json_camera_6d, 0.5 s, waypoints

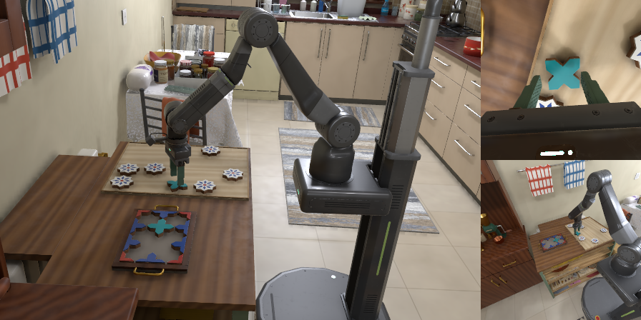R -213 58 1527, -5 90 44, -44 -42 80, 61. Base. Camera 787, 5 -90 -44
{"arm": {"position": [-0.213, 0.058, 1.527], "rotation": [-0.898, 0.146, -0.414, -0.436, -0.415, 0.799], "gripper": 0.061}, "base": [0.000, 0.000, 0.000]}

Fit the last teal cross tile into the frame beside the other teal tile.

{"arm": {"position": [-0.213, 0.058, 1.533], "rotation": [-0.906, 0.143, -0.399, -0.420, -0.419, 0.805], "gripper": 0.061}, "base": [0.000, 0.000, 0.000]}
